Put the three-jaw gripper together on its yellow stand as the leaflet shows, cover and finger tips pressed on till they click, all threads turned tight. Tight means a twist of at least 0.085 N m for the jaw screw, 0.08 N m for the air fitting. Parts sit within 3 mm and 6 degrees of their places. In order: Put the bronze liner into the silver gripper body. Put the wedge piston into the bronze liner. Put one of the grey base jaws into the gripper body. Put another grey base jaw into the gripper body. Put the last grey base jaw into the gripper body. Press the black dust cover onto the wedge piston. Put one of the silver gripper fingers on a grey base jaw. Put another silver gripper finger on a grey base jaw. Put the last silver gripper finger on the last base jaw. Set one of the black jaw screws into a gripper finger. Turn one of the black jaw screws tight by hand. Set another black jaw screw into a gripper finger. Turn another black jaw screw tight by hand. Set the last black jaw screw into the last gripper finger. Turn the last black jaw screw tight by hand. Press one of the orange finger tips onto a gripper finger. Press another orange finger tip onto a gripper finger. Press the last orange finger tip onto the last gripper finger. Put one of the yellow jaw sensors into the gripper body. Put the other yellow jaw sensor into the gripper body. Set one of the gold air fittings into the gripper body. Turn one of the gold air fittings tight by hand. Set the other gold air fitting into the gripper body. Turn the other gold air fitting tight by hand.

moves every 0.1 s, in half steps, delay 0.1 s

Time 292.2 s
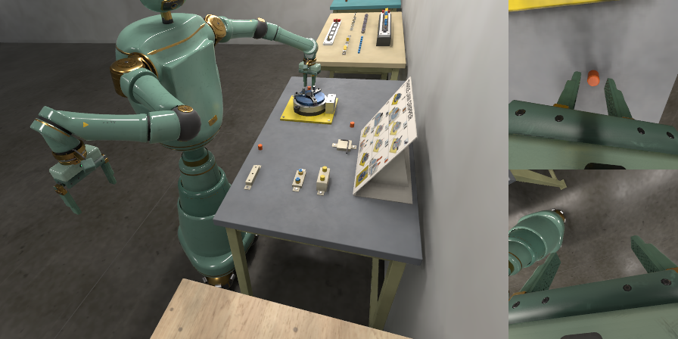C539 R381639400499600500455500411110e443606430 L560699664500600500419500559038e495612656

L499512499
hold
hold
L500498500500500500462
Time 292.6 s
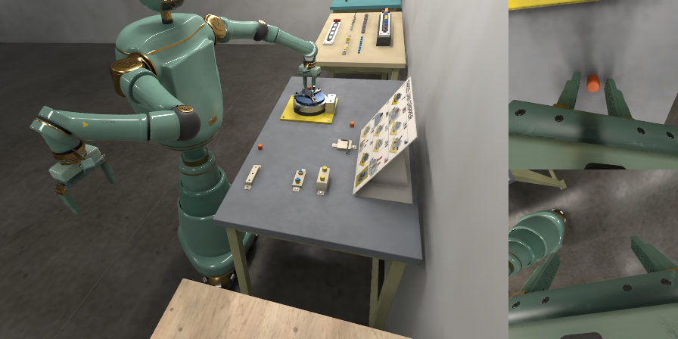C539 R381639400500600500455500411110e443606430 L560702664500600500419500559038e495615655

hold
hold
hold
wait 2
L499468501
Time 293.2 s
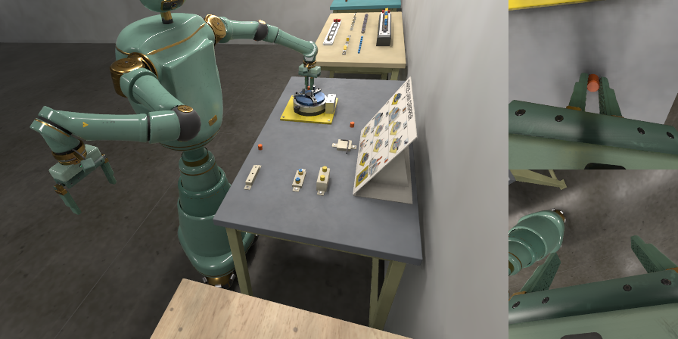C539 R381639400500600500455500411110e443606430 L560702664500600500419500559018e495615655

L500438492
L496420448500508500500
L494416403499514501500
L492418390499514501500
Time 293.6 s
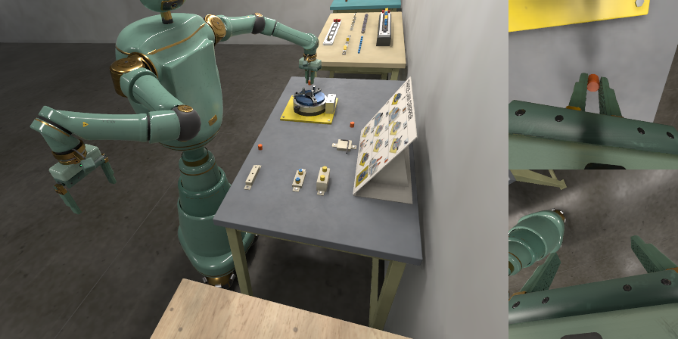C539 R381639400500600500455500411110e443606430 L559686653501600501422500563018e492605660

L494424394499512501500
L493430396499512501500
L494436394499512501500
L494452397499512501500
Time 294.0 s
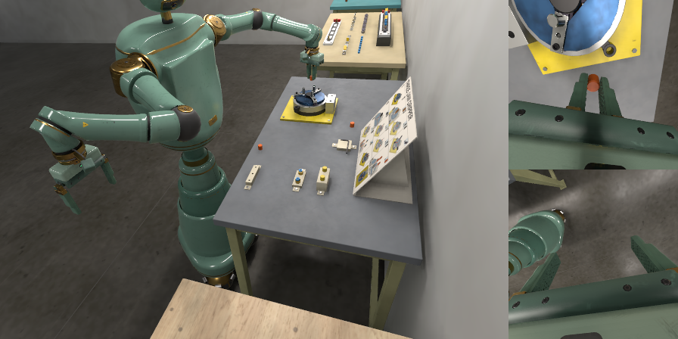C539 R381639400499600500455500411110e443606430 L558672633501600501428500569018e492603660

L494470403499510501500e530512473
L495496422500508500500
L496514448500506500500
L496514475
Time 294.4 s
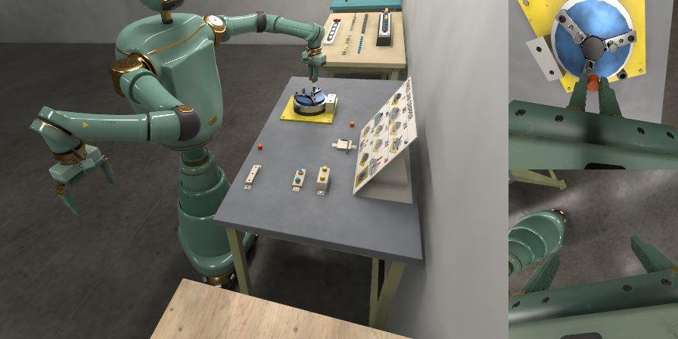C539 R381639400499600500455500411110e443606430 L557669613500600501433500574018e499606654

L498504493
hold
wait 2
L501502501
L503504506
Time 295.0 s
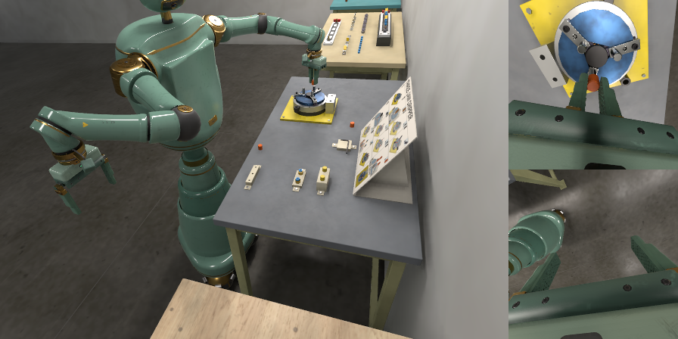C539 R381639400500600500455500411110e443606430 L557669612500600500433500574018e499607654

L505506507
L505506507500500497500
L502506504
L500504503
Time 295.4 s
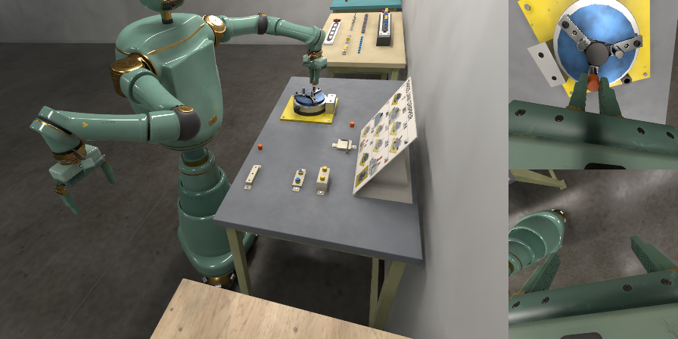C539 R381639400500600500455500411110e443606430 L558671613501600500433501574018e499607654

L500504500
L500504500
L500504500
L500504500
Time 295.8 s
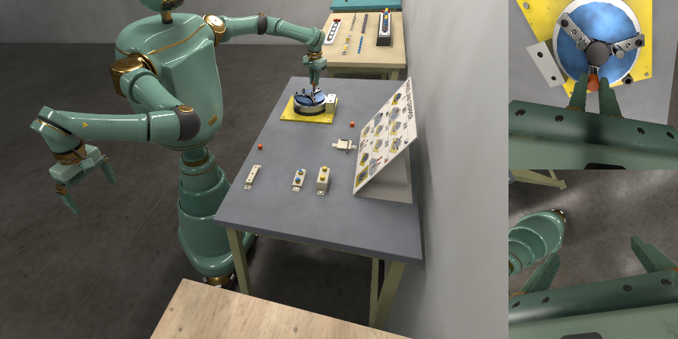C539 R381639400500600500455500411110e443606430 L558672613501600500433501574018e499607654

L499506499
L499510501
L500512500
L500510500
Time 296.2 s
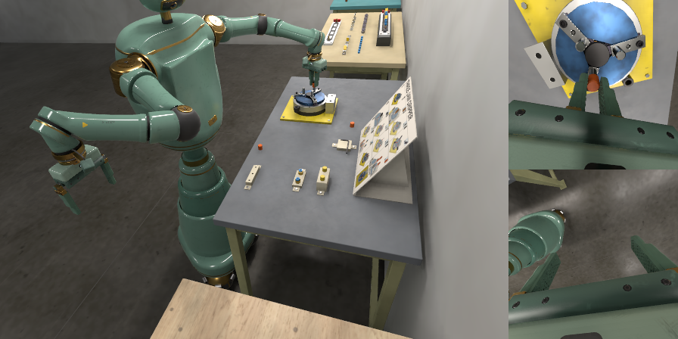C539 R381639400500600500455500411110e443606430 L558673613501600500433501574018e499608654

L499510501
L499508501
hold
hold
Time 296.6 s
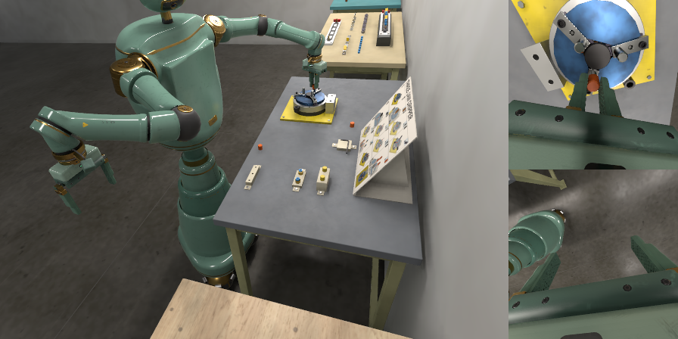C539 R381639400500600500455500411110e443606430 L558676613501600500433501574018e499609653

hold
L501498501
L501500501
L501506501
L501512501
L499512501
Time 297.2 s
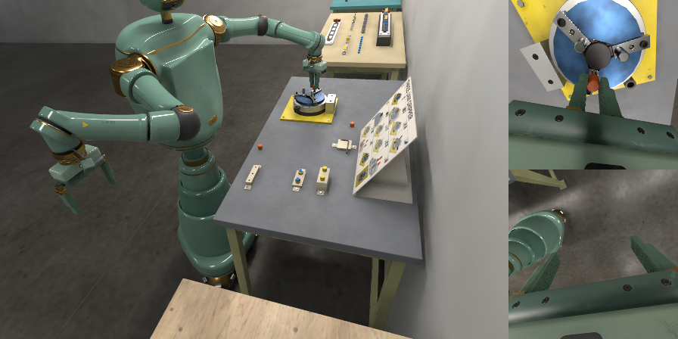C539 R381639400500600500455500411110e443606430 L559676613501600500433501574018e499609653

L499516501
hold
hold
L501508501
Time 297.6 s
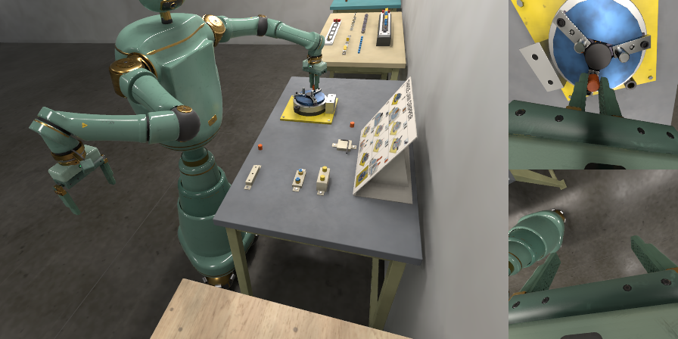C539 R380639400500600500455500411110e443606430 L559676613502600500433501574018e499609653

L501502501
L500500503
hold
hold
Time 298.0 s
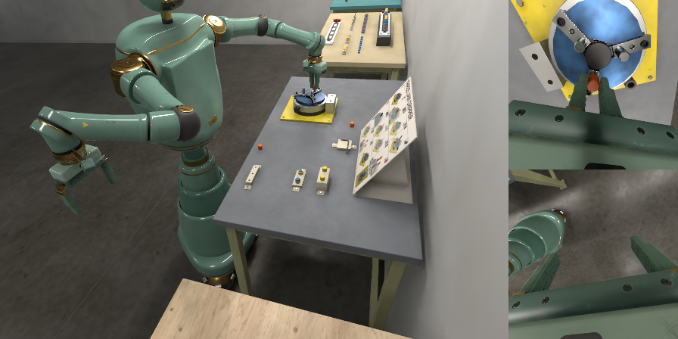C539 R381639400499600500455500411110e443606430 L559676613501600500433501574018e499609653

L500500500500500500511
hold
hold
hold
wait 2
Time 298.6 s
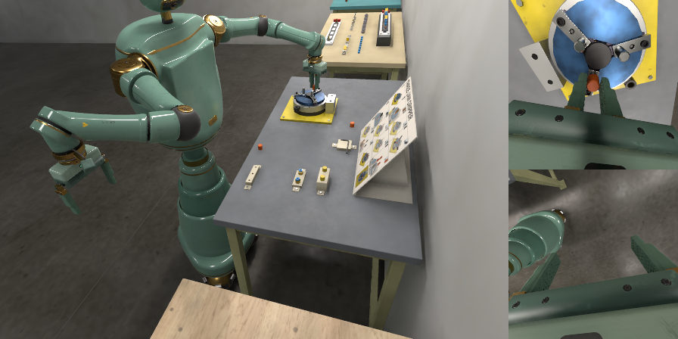C539 R381639400500600500455500411110e443606430 L559676613501600500433501574029e499609653

hold
hold
L499468499
L493438493
L463448461
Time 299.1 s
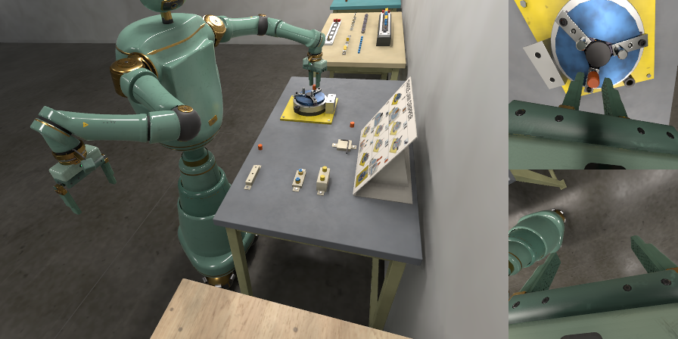C539 R381639400499600500455500411110e443606430 L559672613501600500433501574029e499608653

L430474422499502501509
L417494407
L417506407
L418514409
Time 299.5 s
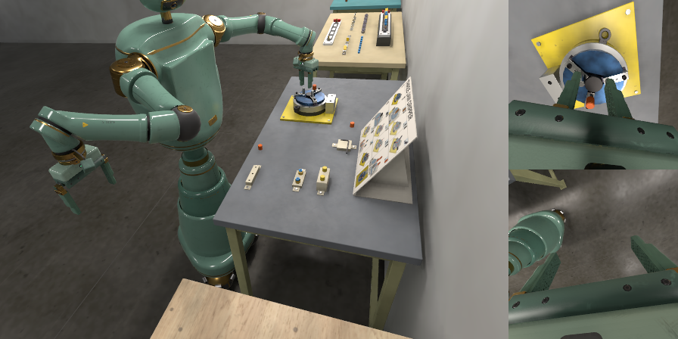C539 R381639400499600500455500411110e443606430 L542667594502600500434501575038e499607653

L417518407
L415522409
L417524410
L420526410
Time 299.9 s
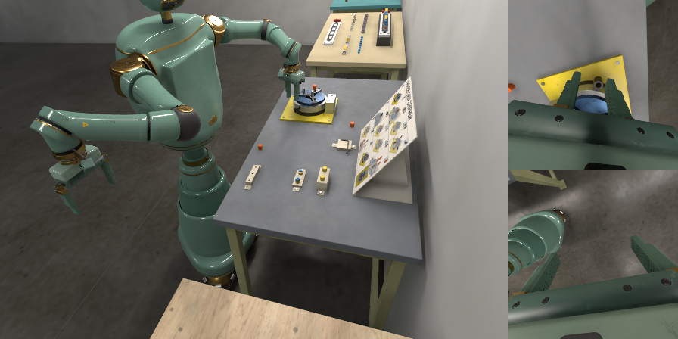C539 R381639400499600500455500411110e443606430 L525672574501600500434501575038e505615644

L421526411
L418528411
L420530413499500501500
L421532414
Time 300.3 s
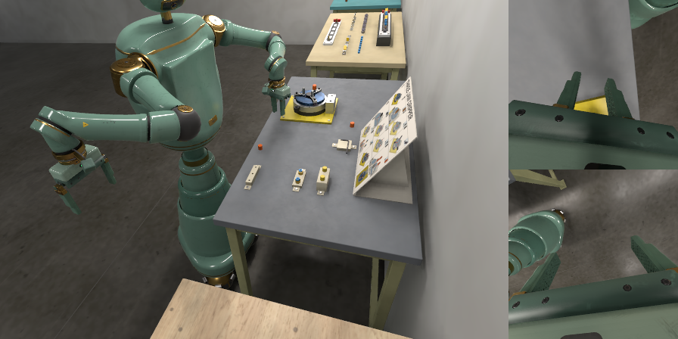C539 R381639400499600500455500411110e443606430 L508679554501600500434501575038e512625626

L423534416
L429532421499500501500
L438530432
L451528447
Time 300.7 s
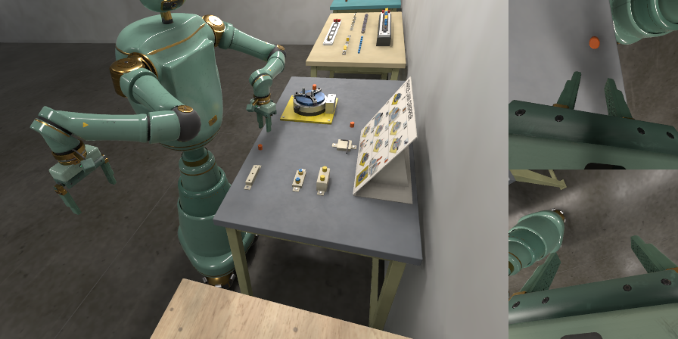C539 R381639400499600500455500411110e443606431 L494685538501600500434500575038e514632610

L463522461
L479512481
L493504496
hold
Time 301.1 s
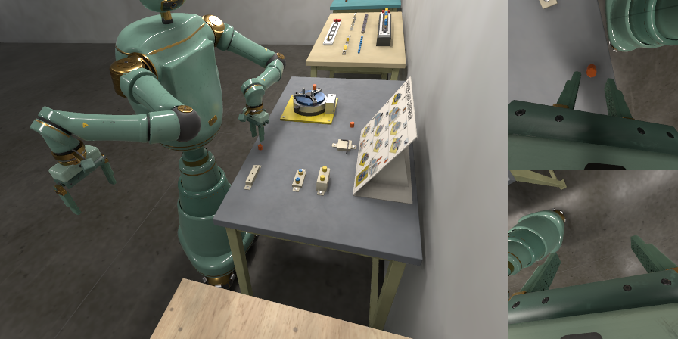C539 R381639400499600500455500411110e443606430 L487689531500600500434500575038e512637599

hold
hold
hold
L506526503
L511552502501500501500
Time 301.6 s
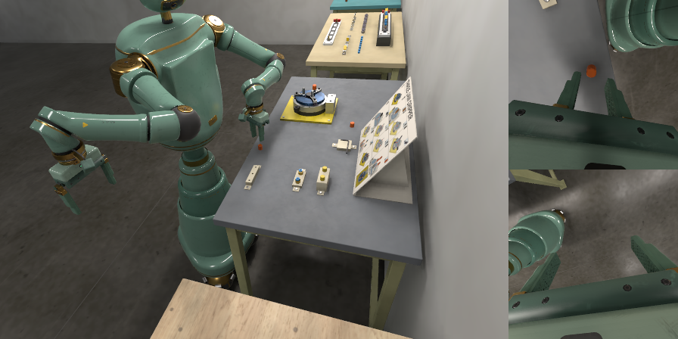C539 R381639400500600500455500411110e443606430 L488690531500600500434501575038e511638600

L507554504
L501540501
L500524500
L500512500
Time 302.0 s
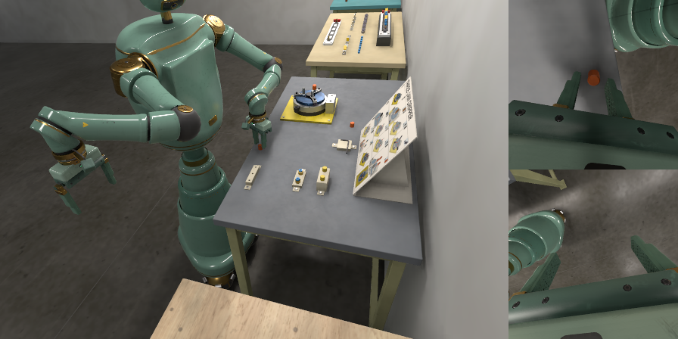C539 R381639400500600500455500411110e443606430 L489701532499600501434499575038e508642601

hold
hold
L499498501500500500462
hold
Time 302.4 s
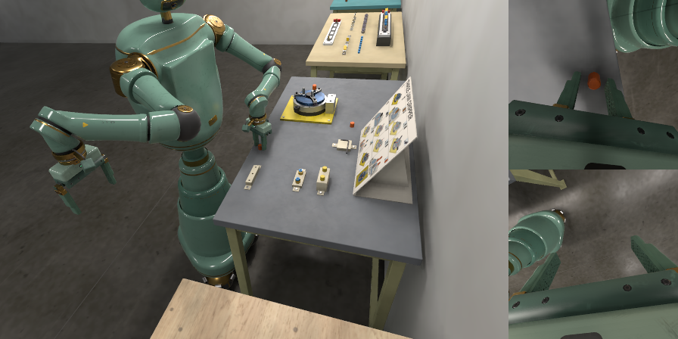C539 R381639400500600500455500411110e443606430 L489702532500600500434499575032e508643601

hold
L500500500
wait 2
L500472500
L507444507500494500500
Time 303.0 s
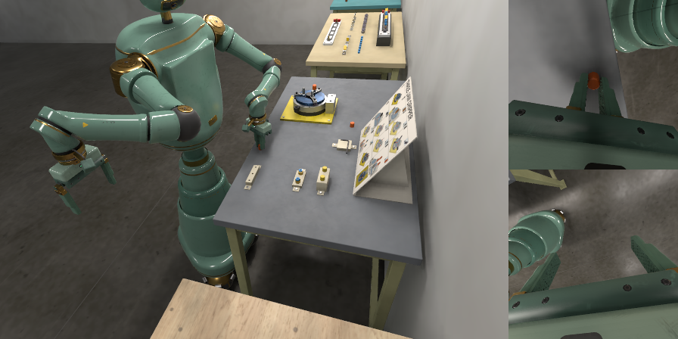C539 R381639400500600500455500411110e443606430 L489702532500600501434499575018e508643601

L541436541500474500500
L575440575500454500500
L586444587501452501500e511446600
L583450584501460501500
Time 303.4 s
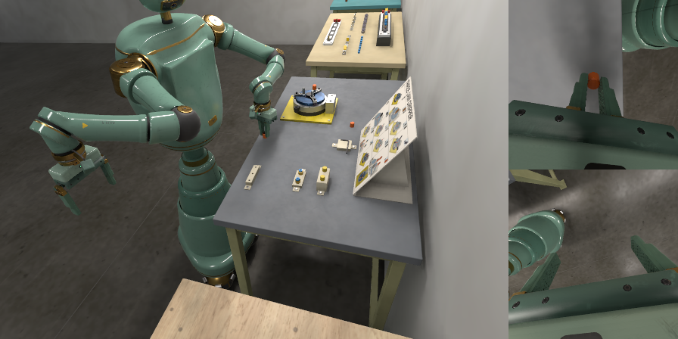C539 R381639400500600500455500411110e443606430 L497689540500600500421500561018e513633611

L581456580500464500500
L583460579501466499500
L583462581503468500500
L583464581501468501500
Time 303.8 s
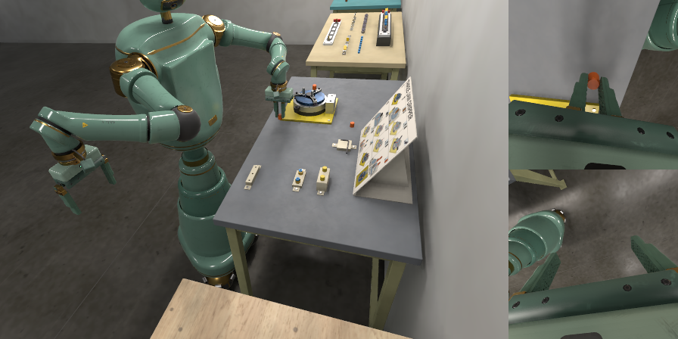C539 R381639400500600500455500411110e443606430 L518678560500600500406500533018e510619635

L583468581500466500500
L583472581501466499500
L584474583501468499500
L583478581501468499500
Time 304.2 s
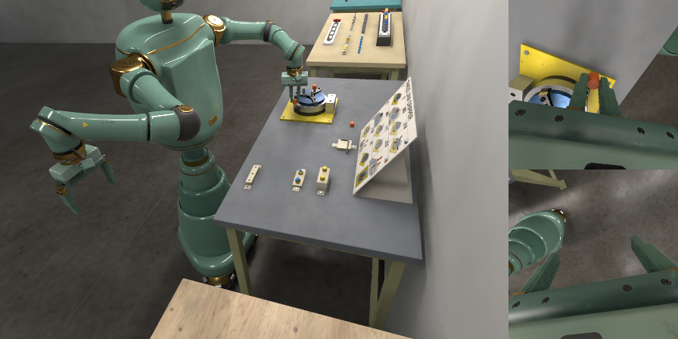C539 R381639400500600500455500411110e443606430 L536671579499600500400500508018e505611646

L577486576501468499500
L567492567501472499500
L553500552501476499500
L538508538501482499500
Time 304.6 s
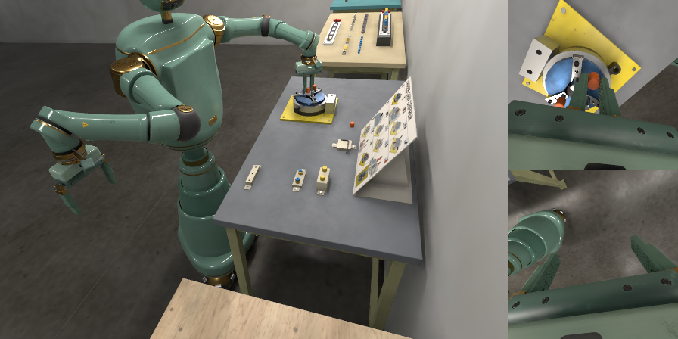C539 R381639400500600500455500411110e443606430 L550668593499600499401499488018e503608649

L521508522501490499500
hold
hold
hold
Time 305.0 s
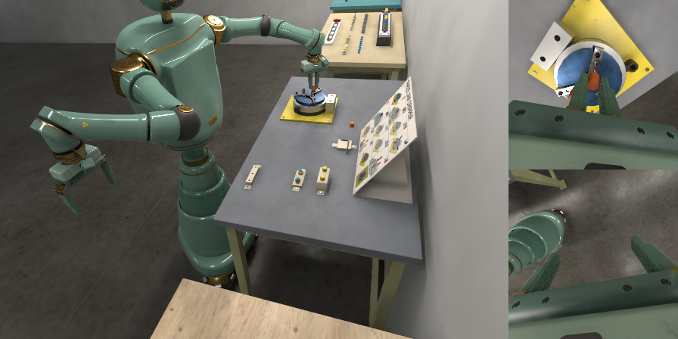C539 R381639400500600500455500411110e443606430 L555669599500600500402500479018e503608649

L499500501
L497502506
L495504509
L495506509
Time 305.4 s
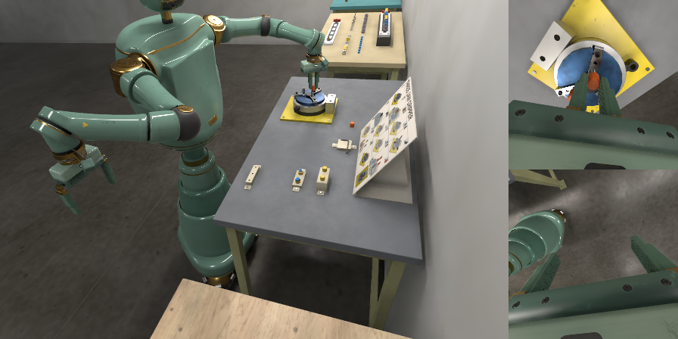C539 R381639400499600500455500411110e443606430 L555669599500600500402500479018e503608649

L496506507
L499504504
L500504500
L500504500
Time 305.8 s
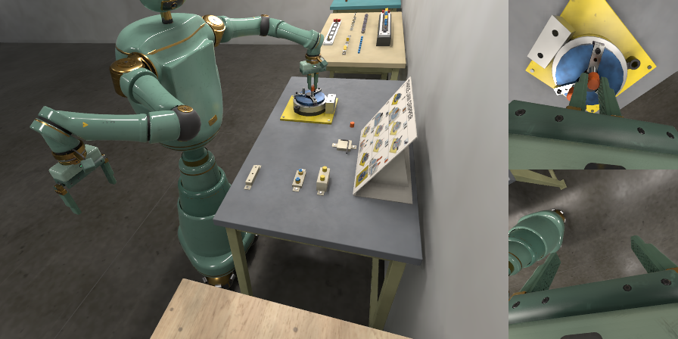C539 R381639400500600500455500411110e443606430 L554671601500600500402500479018e502608650

L500504500
L500504500
L499506499
L499510499
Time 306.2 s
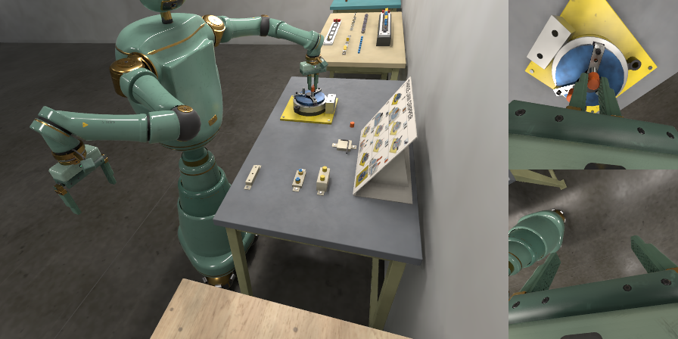C539 R381639400500600500455500411110e443606430 L555671601500600500402500479018e502608650

L499516499
L500500500500500500500
hold
hold
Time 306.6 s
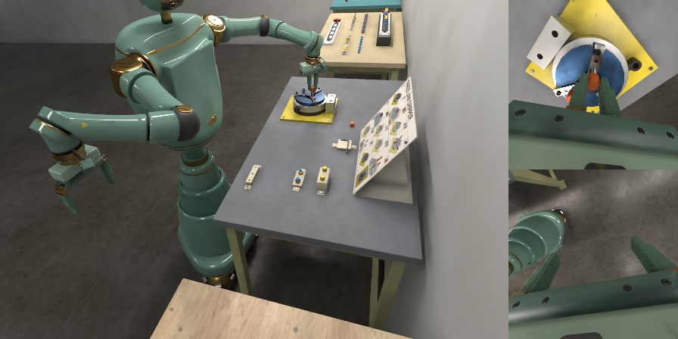C539 R381639400500600500455500411110e443606430 L555672601501600500402501479018e502609650

hold
hold
hold
hold
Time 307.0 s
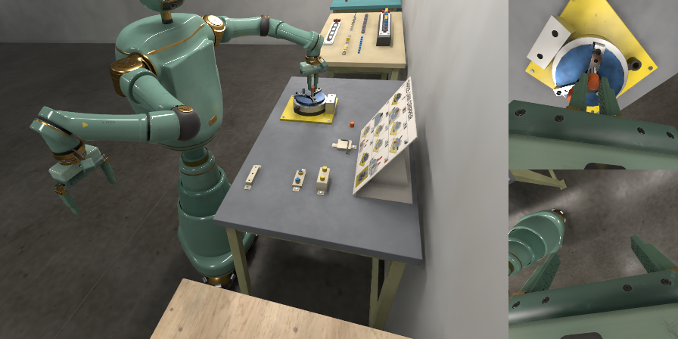C539 R381639400500600500455500411110e443606430 L555672601500600500402500479018e502609650

hold
L497502500499500501500
hold
L499504501
L500508500
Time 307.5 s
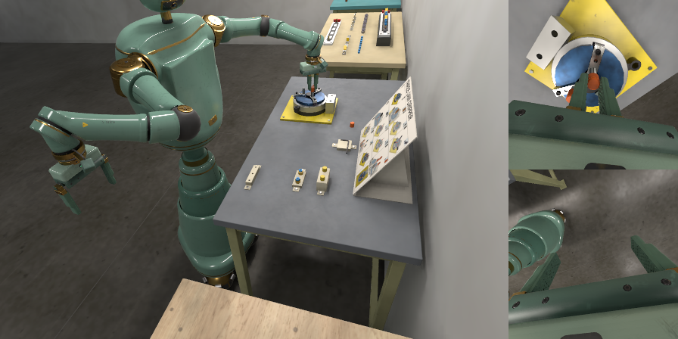C539 R381639400500600500455500411110e443606430 L555672601500600500402500479018e502609650

L499512499
L499512499
L499510501
L499512501
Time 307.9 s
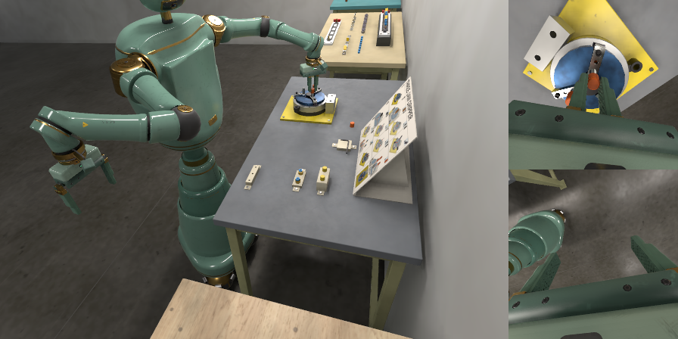C539 R380639400500600500455500411110e443606430 L555674600500600499402500479018e502609650

L499512501501500501500
L501500501500500500500
L500500500
hold
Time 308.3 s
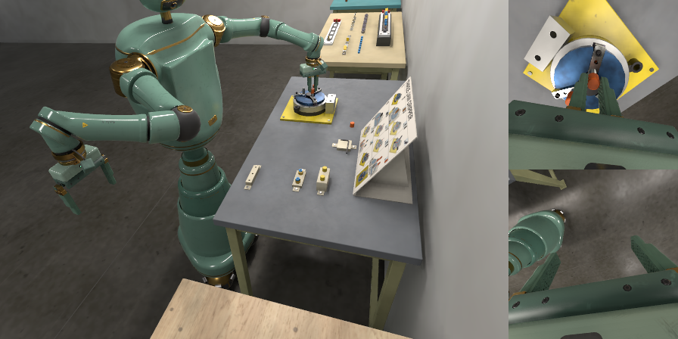C539 R381639400499600500455500411110e443606430 L555674601500600499402500479018e502609650

L499500501501500501500
hold
hold
hold
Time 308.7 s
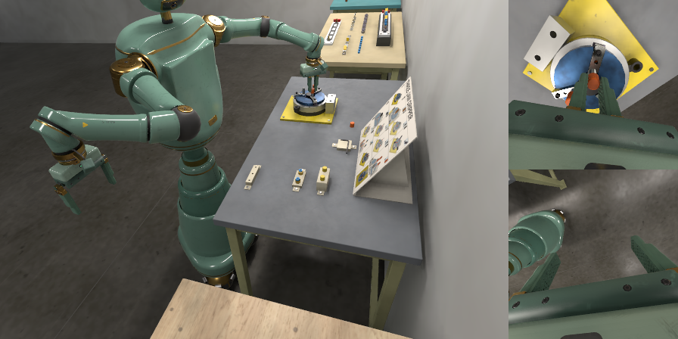C539 R381639400500600500455500411110e443606430 L555674601500600500402500479018e502609650

L497492500
L497484500
L500480500
L500482500
L500488500
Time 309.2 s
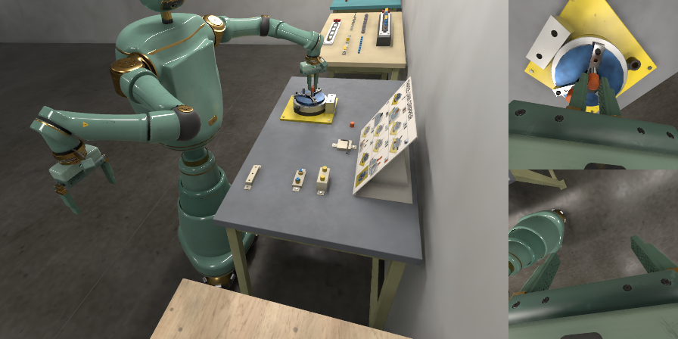C539 R381639400500600500455500411110e443606430 L554671601500600500402500479018e502608650

hold
hold
hold
L499500501496500499500
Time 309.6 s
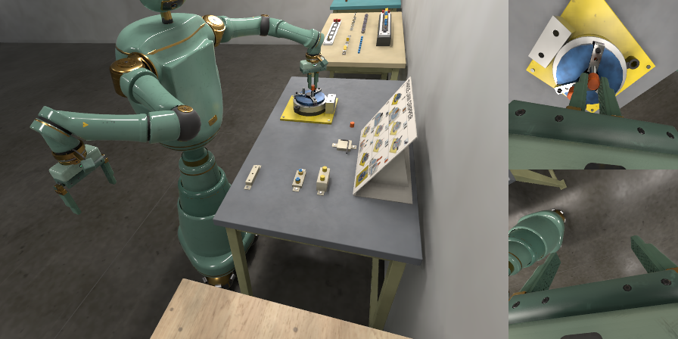C539 R381639400500600500455500411110e443606430 L555670601500600500402500479018e502608650

L499504501489500498500
L499506501487500496500
L499504501
L500502500
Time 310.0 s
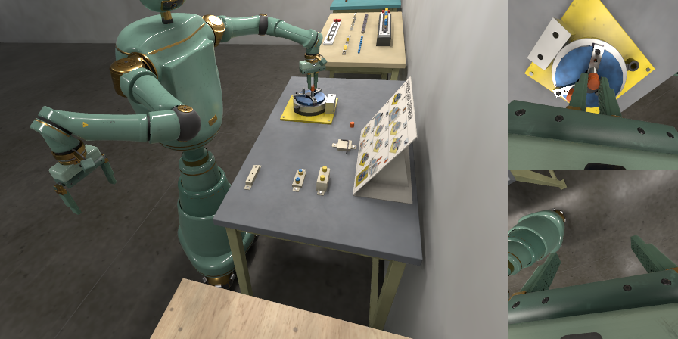C539 R381639400500600500455500411110e443606430 L554671601502600493402500479018e500607653

L500504500
hold
L499504501
L499506501
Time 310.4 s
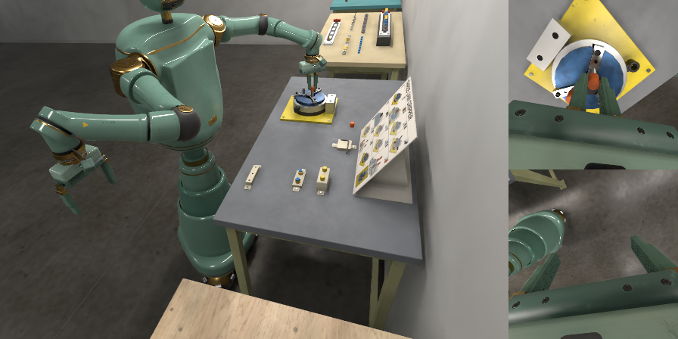C539 R381639400500600500455500411110e443606430 L554672601502600493402500479018e500608652

L500508500
L500510500
L499512499
L499510499
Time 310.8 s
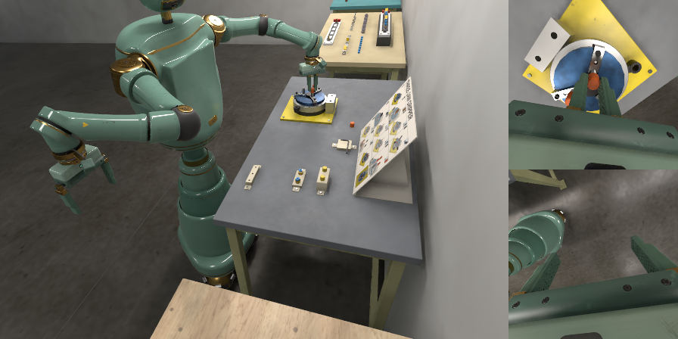C539 R381639400500600500455500411110e443606430 L554674601502600493402500479018e500608652

L500508500
hold
hold
hold
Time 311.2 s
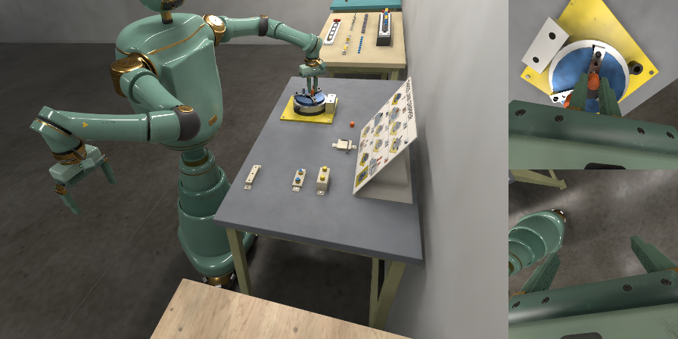C539 R381639400500600500455500411110e443606430 L554675601502600493402500479018e500609652

L499506501
L499512501
L499514501
L499518501
hold
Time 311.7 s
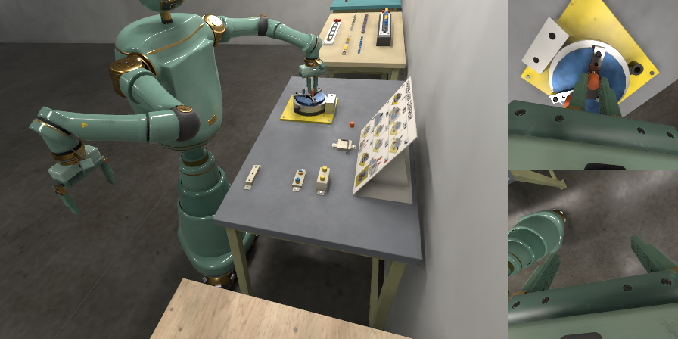C539 R380639400500600500455500411110e443606430 L554676601502600493402501479018e500609652

hold
L499510501
L499504501
L499502501
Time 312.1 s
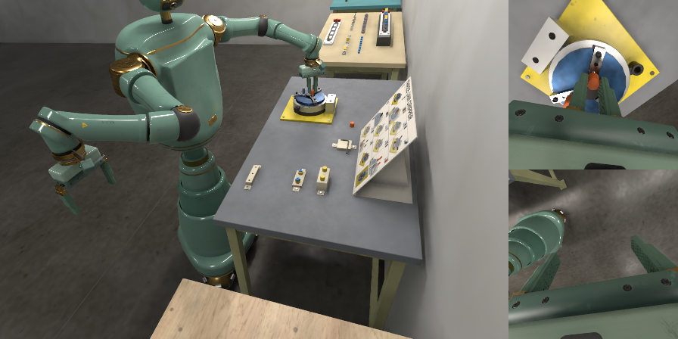C539 R381639400500600500455500411110e443606430 L555676601502600493402500479018e500609652

hold
hold
L499502501500500500511
hold
hold
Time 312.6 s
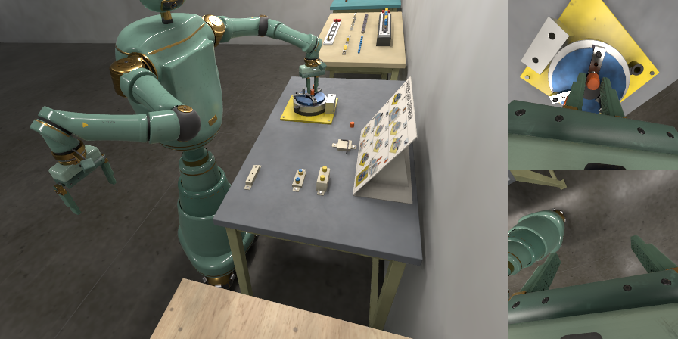C539 R381639400500600500455500411110e443606430 L554676601502600493402500479029e500609652

hold
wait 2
L500470500
L505446494501496501509
L534462466506470503500
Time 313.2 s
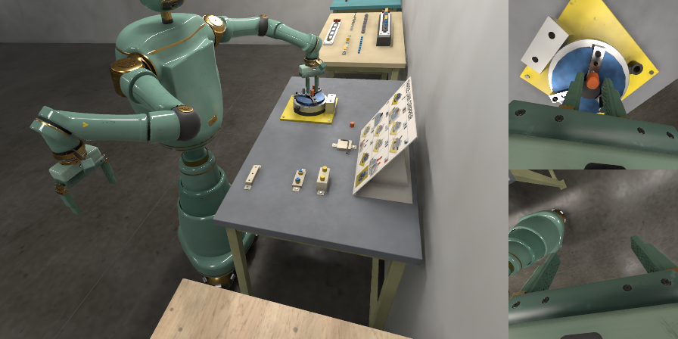C539 R381639400499600500455500411110e443606430 L555672601502600493402500479029e500607652

L561494437510446504500
L561510437510448504500
L542512454509462502500
L520508478504480501500
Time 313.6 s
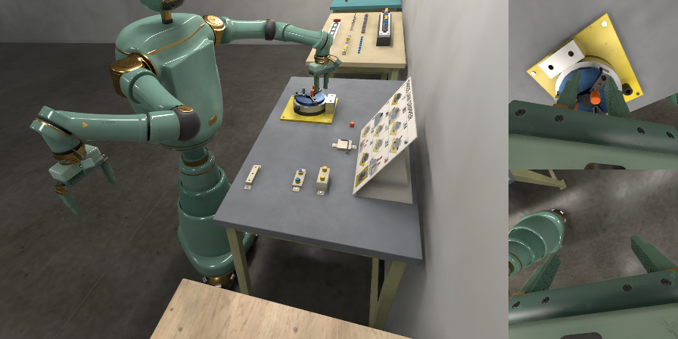C539 R381639400499600500455500411110e443606430 L566670590500600499415499448038e512612636

hold
hold
hold
hold
